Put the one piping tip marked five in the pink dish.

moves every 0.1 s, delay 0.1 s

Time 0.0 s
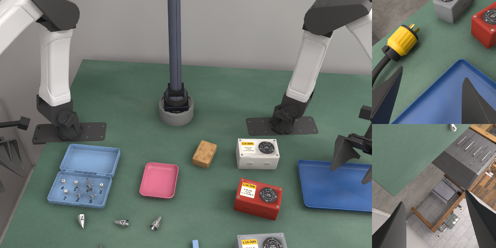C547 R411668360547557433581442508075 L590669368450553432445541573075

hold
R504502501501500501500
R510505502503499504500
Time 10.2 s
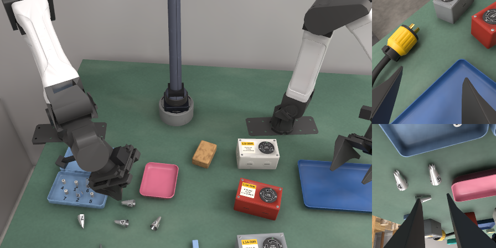C547 R466684364551585488515505599032 L590669368450553432445541573075

R506522502501498499500
R506521501
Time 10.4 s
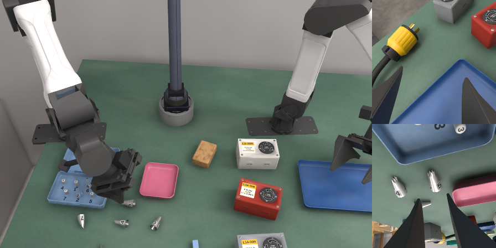C547 R467687364551585488515505599032 L590669368450553432445541573075

R506519501
R506516501501499500496
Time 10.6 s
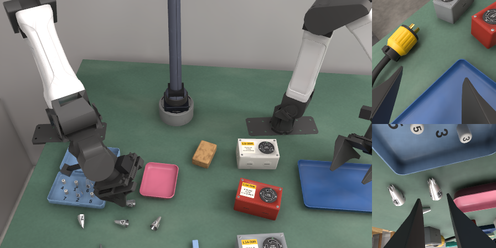C547 R468691364552585489514505599032 L590669368450553432445541573075

R505513500
R503510500
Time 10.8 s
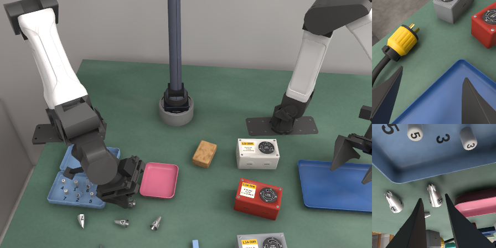C547 R469693364552585489513504599028 L590669368450553432445541573075

hold
hold
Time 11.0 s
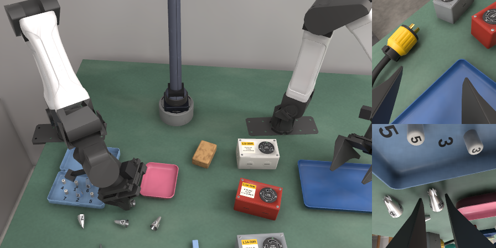C547 R470695364552585490513504599028 L590669368450553432445541573075

hold
R501502501500500500496
hold
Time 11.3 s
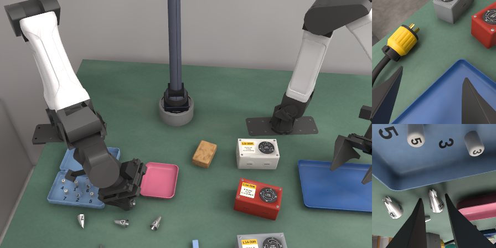C547 R470695364552585489513504599028 L590669368450553432445541573075

R500502501500500500496
hold
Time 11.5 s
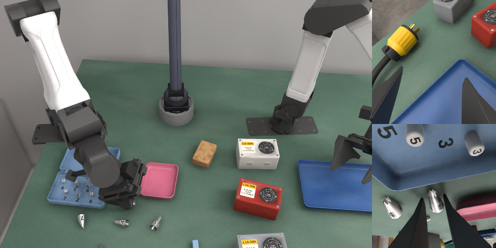C547 R470695364552585489513504599024 L590669368450553432445541573075

R500502502501500500496
hold
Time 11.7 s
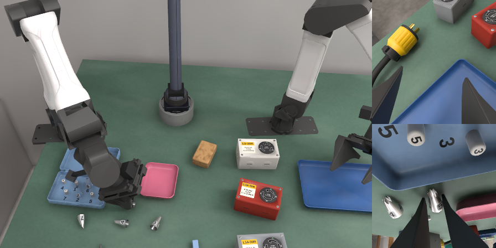C547 R470695364552585489513505599021 L590669368450553432445541573075

R500502502500500500496
hold
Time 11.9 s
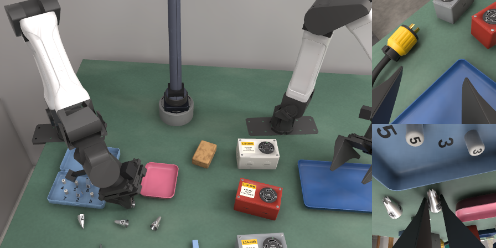C547 R470695364552585489513504599017 L590669368450553432445541573075

hold
R500502501501500501500
R500500501501500501496
R499496501
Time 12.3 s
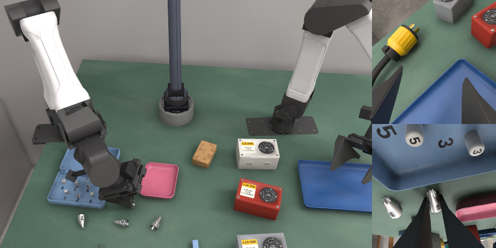C547 R470695364552585489513505599016 L590669368450553432445541573075

R499490501
R501482501
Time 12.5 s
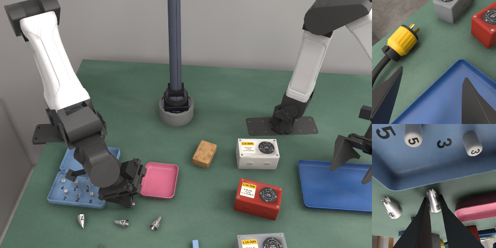C547 R469695364552585490514504599015 L590669368450553432445541573075

R501475500
R501472499
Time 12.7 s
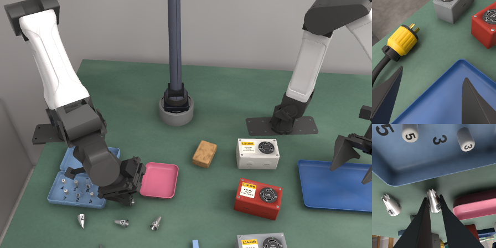C547 R469693365551585490513503599015 L590669368450553432445541573075

R501476500
R500484500
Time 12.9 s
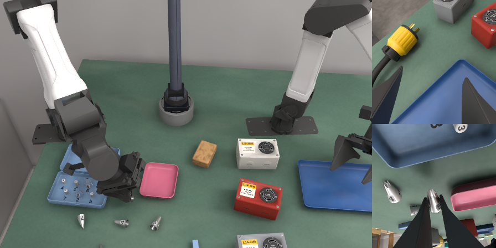C547 R469689365551585490513504599015 L590669368450553432445541573075

hold
hold
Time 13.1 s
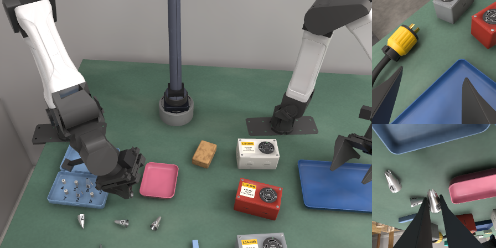C547 R470685365552585490513504599015 L590669368450553432445541573075

hold
R507491504499502499500
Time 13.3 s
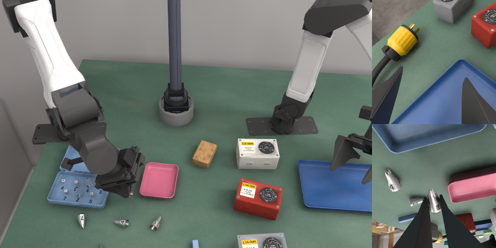C547 R469685365551585490513503599015 L590669368450553432445541573075

R514484509499504499500
R525482519499506499500
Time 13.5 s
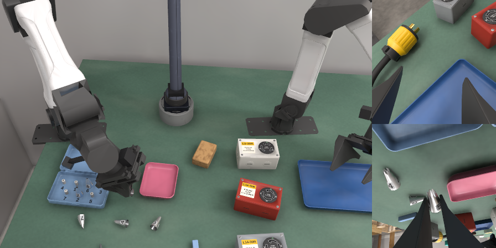C547 R470684365551585490514504599015 L590669368450553432445541573075

R533485526499508499500
R537498531499509499500
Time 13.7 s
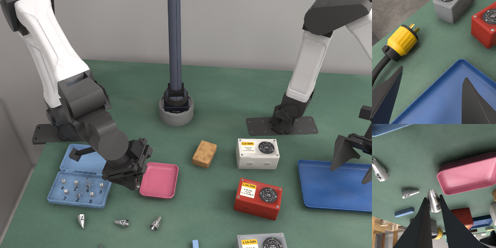C547 R473681368552585488517504598015 L590669367450553432445541573075

R537511531499510499500
R527524525499509499500
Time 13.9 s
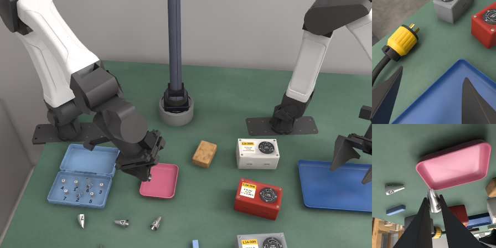C547 R482680374551584484523504597015 L590669368450553432445541573075

R517531516499507499500
R508532509500504500500
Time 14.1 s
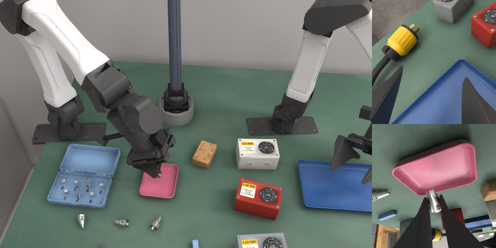C547 R486684378551584480529505596015 L590669368450553432445541573075

R503528504
R501520502
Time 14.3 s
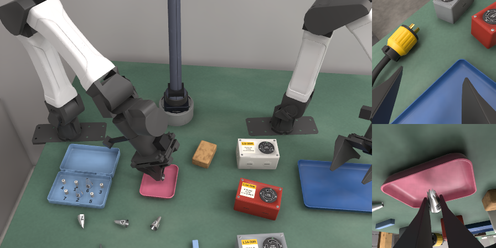C547 R487690380550584479531505595015 L590669368450553432445541573075

R500513501
hold
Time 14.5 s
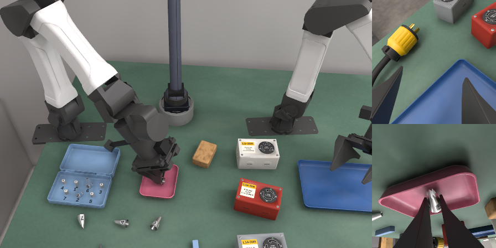C547 R487693380550584479531505595015 L590669367450553432445541573075

hold
R498505502500500501500
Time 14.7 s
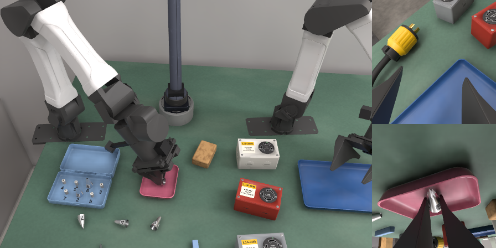C547 R488693380551583479531505595015 L590669368450553432445541573075

R498505501
hold
R497505502501500501523
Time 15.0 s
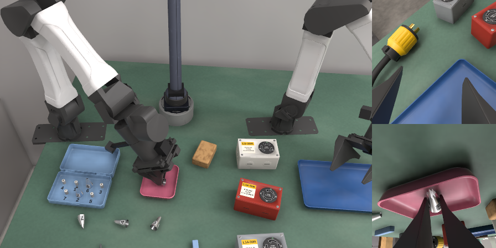C547 R488693379551583479531505595015 L590669368450553432445541573075

hold
hold
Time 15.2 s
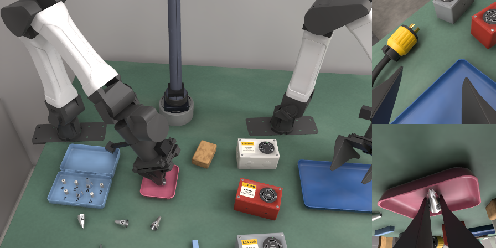C547 R488693379551583479531505595015 L590669368450553432445541573075

R497505503501500502500
hold
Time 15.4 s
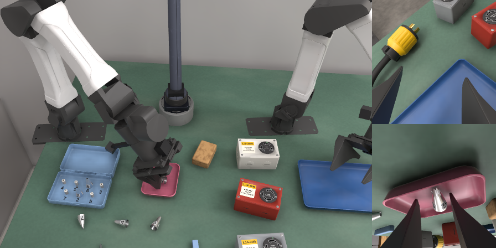C547 R488693379552583478531505595038 L590669368450553432445541573075

R495498503
R494489503
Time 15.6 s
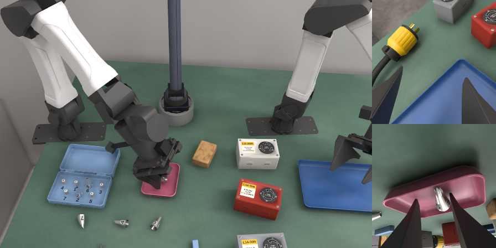C547 R488693379552583479531505595038 L590669368450553432445541573075

R491474504
R490460505
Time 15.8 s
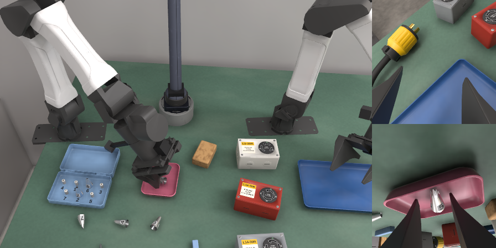C547 R487693380551583479531505595038 L590669368450553432445541573075

R488453506
R484454507
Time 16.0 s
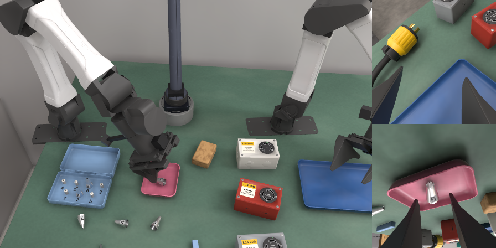C547 R485687381550584480531504595038 L590669368450553432445541573075

R482462508
R482469508
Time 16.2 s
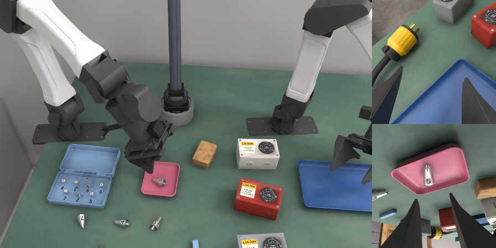C547 R483679382551584479531505595038 L590669368450553432445541573075

R487479506
R493488503
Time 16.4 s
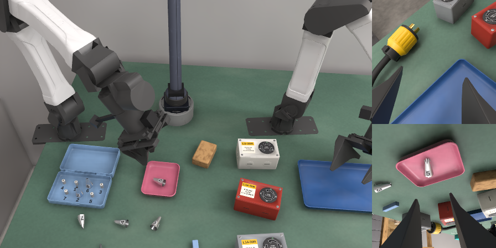C547 R480673383550584479531505595038 L590669368450553432445541573075

R497494501
hold
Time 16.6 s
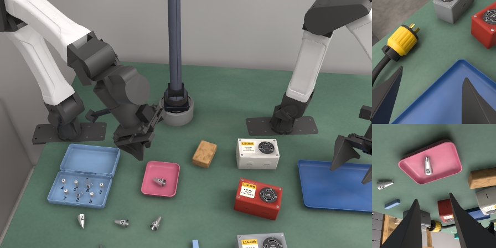C547 R478671384550584479531505595038 L590669368450553432445541573075

hold
hold
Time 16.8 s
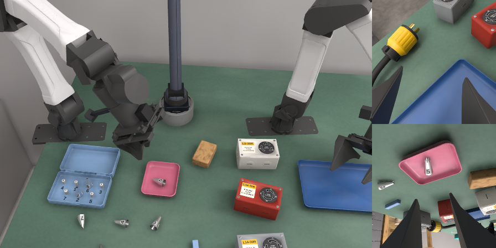C547 R478671384550584479531505595038 L590669368450553432445541573075

hold
hold
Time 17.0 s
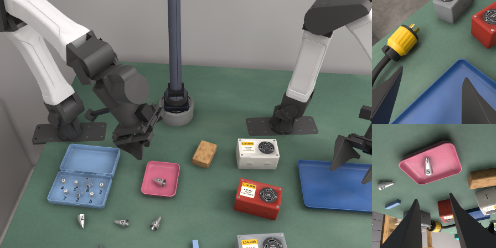C547 R478671384550584479531505595038 L590669368450553432445541573075

hold
hold
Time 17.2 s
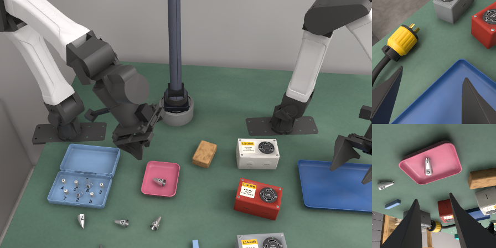C547 R478671384550584479531505595038 L590669368450553432445541573075

hold
hold
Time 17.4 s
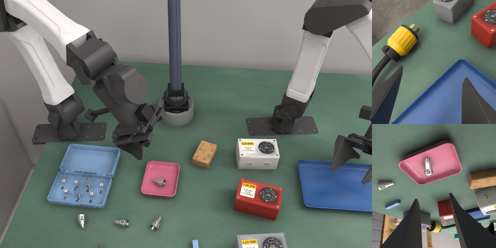C547 R478671384550584479531505595038 L590669368450553432445541573075

done
